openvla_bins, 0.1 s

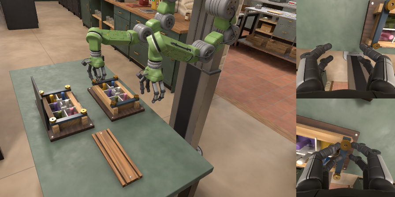R -300 -115 1230, -9 83 55, -76 -41 50, 23, tips 18 -18 147, 18 20 147, -18 16 146, -18 -16 146. L 14 -17 990, -9 83 55, -59 -49 64, 69, tips 18 43 147, 18 -43 146, -18 -42 146, -18 42 147. Base. Camera 697, 9 -83 -55

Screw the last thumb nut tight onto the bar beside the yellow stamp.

129 128 127 125 149 144 20 128 137 125 128 115 124 128 118 123 128 136 124 128 128 128 128 128 128 141 128 128 128 128 128 128 128 128 128 128 128 128 128 128 128
